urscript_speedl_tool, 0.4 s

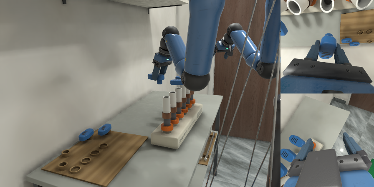R 476 172 1398, -14 71 69, 98 0 19, 94. L 80 225 1126, -27 93 25, -68 0 -73, 46. Base. Camera 542, -1 27 96, 100 5 0

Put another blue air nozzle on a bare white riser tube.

speedl(in_tool([0.000, 0.000, 0.000, 0.00, 0.00, 0.00]), a=5) # right
rq_move(0) # right
speedl(in_tool([0.092, -0.185, 0.005, -0.18, -0.02, -0.48]), a=5) # left
rq_move(153) # left
set_base([0.000, 0.000, 0.000])
